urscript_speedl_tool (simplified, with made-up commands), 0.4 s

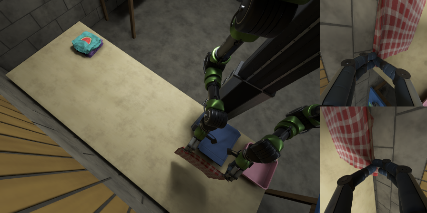R 210 798 75, -44 64 -63, -37 -77 -52, 0, tips 0 -3 142, 12 6 143, -12 17 147. L 395 798 -54, -44 64 -63, 36 77 53, 0, tips 0 8 145, 12 -2 146, -12 -3 147. Base. Camera 1113, 8 93 35, 100 -8 0

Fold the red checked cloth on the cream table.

right: speedl(in_tool([0.000, 0.000, 0.000, 0.00, 0.00, 0.00]), a=5)
right: rq_move(255)
right: set_thumb([0.000, 0.000, 0.000])
right: set_index([0.000, 0.000, 0.000])
right: set_middle([0.000, 0.000, 0.000])
left: speedl(in_tool([0.000, 0.000, 0.000, 0.00, 0.00, 0.00]), a=5)
left: rq_move(255)
left: set_thumb([0.000, 0.000, 0.000])
left: set_index([0.000, 0.000, 0.000])
left: set_middle([0.000, 0.000, 0.000])
set_base([0.000, 0.000, 0.000])
